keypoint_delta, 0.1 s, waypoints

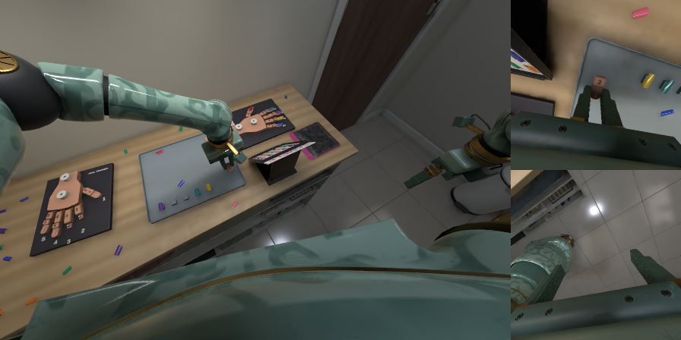R 476 417 206, 0 100 0, 98 0 21, 110. L -95 500 307, 0 100 0, -88 0 -48, 17. Base. Camera 549, 0 87 49, 100 0 0

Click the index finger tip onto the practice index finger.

R500500500 L463477484513500512487500486 B500500499
